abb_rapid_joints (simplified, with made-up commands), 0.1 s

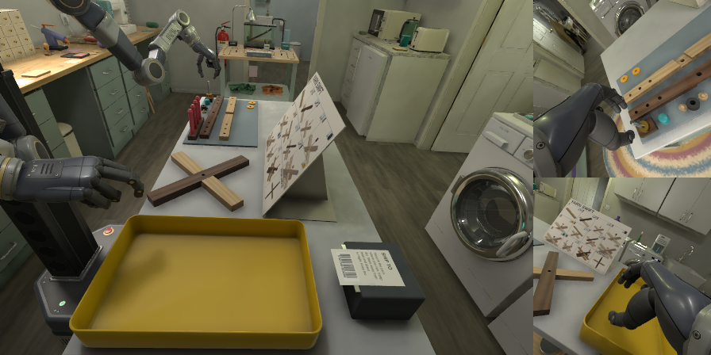R joints 20 9 42 108 60 -98 -50, 387 -344 953, 38 36 -85, 88 14 45, 54, tips 15 12 124, 24 81 125, 6 81 125, -10 40 66, -21 39 59. L joints 42 41 28 80 14 -101 -61, 387 562 930, -1 0 -100, -100 -1 1, 42, tips 15 -18 124, 23 -75 125, 6 -75 126, -10 -40 66, -21 -39 60. Torso joints 603. Base. Camera 632 -710 1276, 4 81 -58, 100 0 6
T_ROB_R: MoveAbsJ [20.0,9.2,41.6,107.9,59.6,-98.4,-49.6], v10, fine, tool0;
T_ROB_R: g_MoveTo 53.6;
T_ROB_R: Set_thumb [15.1,12.3,124.2];
T_ROB_R: Set_index [23.6,80.9,125.3];
T_ROB_R: Set_middle [5.9,81.1,125.2];
T_ROB_R: Set_ring [-9.7,39.9,65.9];
T_ROB_R: Set_little [-21.0,39.4,59.3];
T_ROB_L: MoveAbsJ [41.6,40.5,28.3,80.2,14.5,-101.2,-61.1], v10, fine, tool0;
T_ROB_L: g_MoveTo 41.7;
T_ROB_L: Set_thumb [15.2,-18.2,124.0];
T_ROB_L: Set_index [23.4,-74.9,125.1];
T_ROB_L: Set_middle [5.9,-74.9,125.5];
T_ROB_L: Set_ring [-9.8,-40.2,66.5];
T_ROB_L: Set_little [-21.4,-38.6,59.9];
Set_torso [603.1];
Set_base [0.0,0.0,0.0];

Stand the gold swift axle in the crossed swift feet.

T_ROB_R: Set_thumb [15.1,12.6,124.2];
T_ROB_R: Set_index [23.6,81.5,125.3];
T_ROB_R: Set_middle [5.8,81.6,125.1];
T_ROB_R: Set_ring [-9.7,39.8,65.8];
T_ROB_R: Set_little [-20.7,39.3,59.3];
T_ROB_L: MoveAbsJ [41.5,40.1,28.4,80.1,14.6,-100.7,-61.3], v20, fine, tool0;
T_ROB_L: g_MoveTo 42.1;
T_ROB_L: Set_thumb [15.3,-17.9,124.1];
T_ROB_L: Set_index [23.4,-75.0,125.5];
T_ROB_L: Set_middle [5.9,-75.1,125.6];
T_ROB_L: Set_ring [-9.6,-40.4,66.0];
T_ROB_L: Set_little [-21.2,-38.6,60.0];
